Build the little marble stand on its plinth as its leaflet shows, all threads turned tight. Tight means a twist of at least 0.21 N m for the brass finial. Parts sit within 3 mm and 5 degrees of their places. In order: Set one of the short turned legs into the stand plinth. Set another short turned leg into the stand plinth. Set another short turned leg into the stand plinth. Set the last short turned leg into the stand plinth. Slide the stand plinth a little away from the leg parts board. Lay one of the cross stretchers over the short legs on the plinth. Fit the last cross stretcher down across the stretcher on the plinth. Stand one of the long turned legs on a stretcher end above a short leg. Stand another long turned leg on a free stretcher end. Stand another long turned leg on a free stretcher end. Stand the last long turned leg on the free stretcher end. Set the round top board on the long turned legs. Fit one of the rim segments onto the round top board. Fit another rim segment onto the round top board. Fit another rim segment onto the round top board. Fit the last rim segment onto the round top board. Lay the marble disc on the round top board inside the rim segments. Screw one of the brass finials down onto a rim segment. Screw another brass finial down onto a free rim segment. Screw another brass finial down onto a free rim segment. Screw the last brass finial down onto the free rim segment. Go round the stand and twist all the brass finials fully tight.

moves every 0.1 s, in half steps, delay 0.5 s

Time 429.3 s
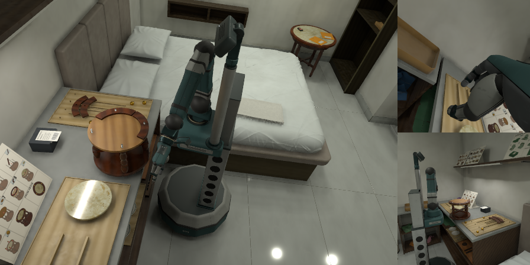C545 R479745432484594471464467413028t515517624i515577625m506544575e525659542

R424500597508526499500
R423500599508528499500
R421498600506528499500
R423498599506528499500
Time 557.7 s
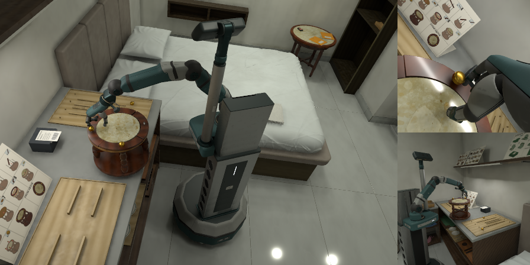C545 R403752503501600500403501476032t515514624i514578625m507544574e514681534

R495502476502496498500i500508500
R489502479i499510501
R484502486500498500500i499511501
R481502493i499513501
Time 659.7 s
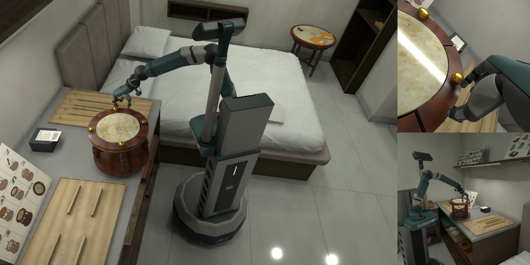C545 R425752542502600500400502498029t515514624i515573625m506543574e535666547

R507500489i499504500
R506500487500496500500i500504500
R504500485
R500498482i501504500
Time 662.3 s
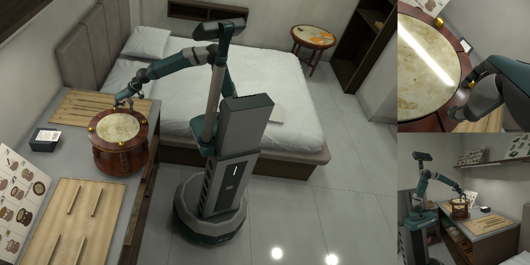C545 R428751534502600500400502493034t515514624i515584625m506543574e537665546

R500476500
R500488500
Ri500498500
hold
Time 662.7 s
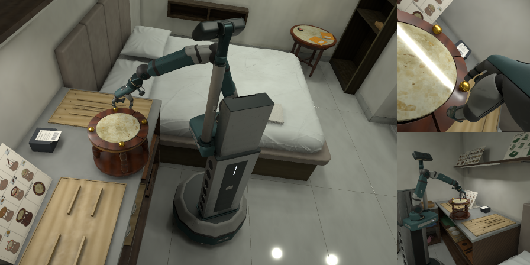C545 R428742534501600500400501493037t515514624i514590625m506543574e541663546

hold
hold
Rt500497501i500503501
Rt500490501i500511501
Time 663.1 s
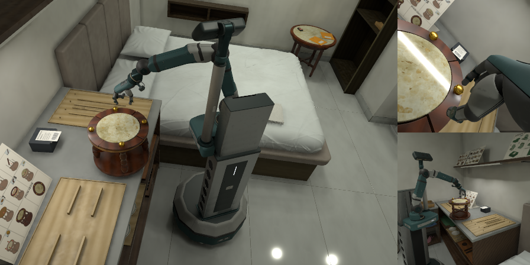C545 R429739534502600500400502493032t515514624i515580625m506543574e542663546

Rt500481500i500519500
Rt500479499i500518499
Rt500482497i500516497
Rt500490498
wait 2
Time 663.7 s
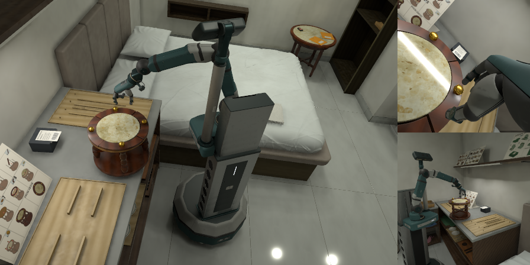C545 R429739534502600500400502493046t515505625i515590626m506543574e542663546

R496502503502496502500t500508501i500496501
R492504503506492503500t500511502i500489502
R486508504513484504500t500514501i500487502
R480512505519474507500t500512497i500491500
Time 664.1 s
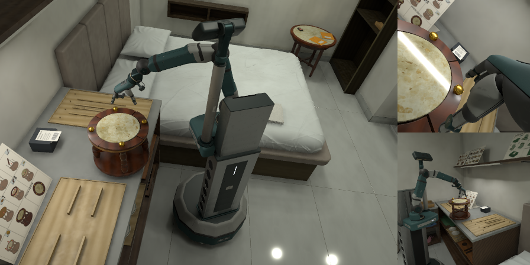C545 R429739534502600500400502493072t515488623i515606624m506543574e542663546

R475518505526466511500t500510492
R471522506530462512500t500511486
R467522509532460514500t500510485i500496491
R467522509532462516500t501510489i500492486
R473520508530466514500t500505494i501490483
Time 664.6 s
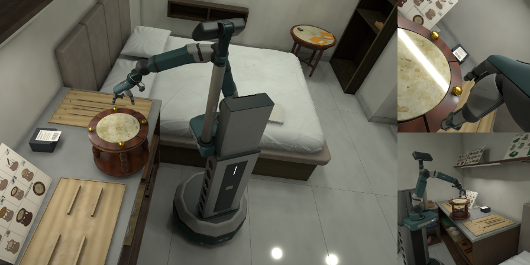C545 R426740535498600509402499481049t515502624i515590628m506543574e539664546

R479518507526472511500t500503497i501491488
R484512504517482508500t500504499i500501502
R492506503511488505500t501506499i500500505m500500498
R498502500t500499501i500500498m500500501
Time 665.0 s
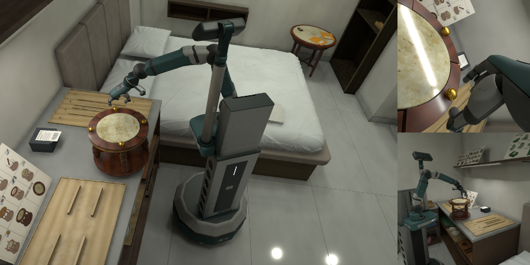C545 R419744537485596526410498457035t516514610i515585622m506543574e535666545

R500500500t500498500i501494493m500500499
Rt500501500i501493493m500500497
Rt500505499i501491497
Rt500499500i500499500m500500502
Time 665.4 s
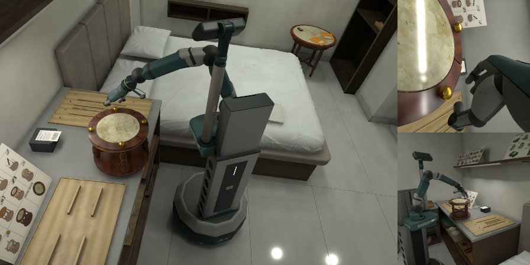C545 R414747538473589537419500442026t516520606i515578612m506543574e532667545

Rt500498500i499503501
Ri499504501
R500502500502498502500
R500508500505494503500
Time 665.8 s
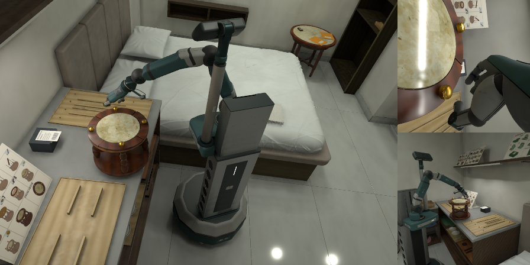C545 R414747538472588538420500441022t516521606i517572606m506543572e532667545

R502514500509490507500
R502520498512488511500
R504526497514486512500
R504532497514486512500
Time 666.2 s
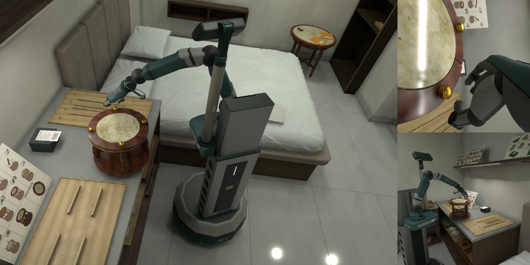C545 R414747538472588538420500440023t516520606i517573607m506543574e532667545

R502530498
R500524500
R500514500
hold
